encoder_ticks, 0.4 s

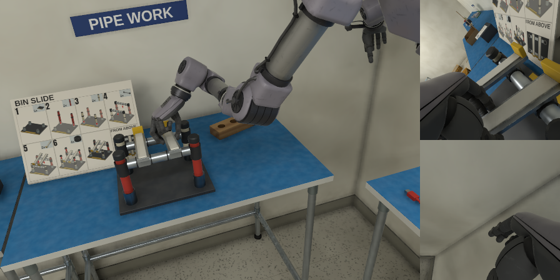R joints 26 0 90 153 85 -158, 607 -246 1098, -6 -19 -98, 86 -50 4, 96, tips 15 -12 123, 26 105 124, 5 106 125, -16 106 122, -40 102 103. L joints 16 23 69 -16 -95 81, 419 561 1004, -22 -2 -98, 7 -100 0, 31, tips 15 -23 124, 22 -68 126, 5 -69 125, -11 -40 64, -27 -38 58. Torso joints 680. Base. Camera -523 570 1558, 84 -12 -53, -20 -98 -9
2343,2049,3070,3786,3011,245,96,15,-12,123,26,105,124,5,106,125,-16,106,122,-40,102,103,2231,2306,2833,1865,968,2972,31,15,-23,124,22,-68,126,5,-69,125,-11,-40,64,-27,-38,58,680,0,0,2048

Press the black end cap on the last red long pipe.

2343,2049,3070,3786,3011,245,96,15,-12,123,26,105,124,5,106,125,-16,106,122,-40,102,103,2221,2313,2845,1875,974,2981,15,18,-51,115,21,-51,121,5,-56,120,-11,-40,60,-27,-38,55,680,0,0,2048
